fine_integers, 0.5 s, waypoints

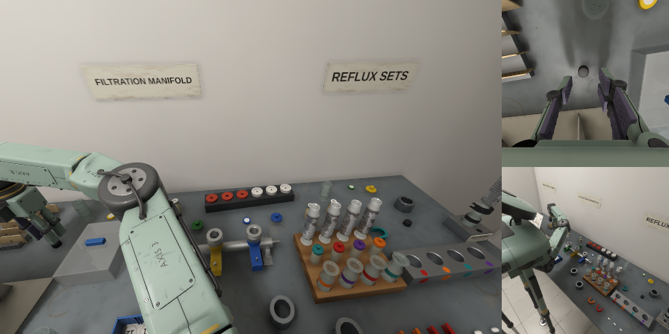R 626 524 910, 0 0 -100, -9 -100 0, 42. Base. Camera 244 -7 1354, 83 -7 -55, -8 -100 0
62594,52382,90959,31352,-1436,40,4154,0,0,0

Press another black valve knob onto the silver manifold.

63141,52716,88124,31358,-1432,30,2954,-9,8,0
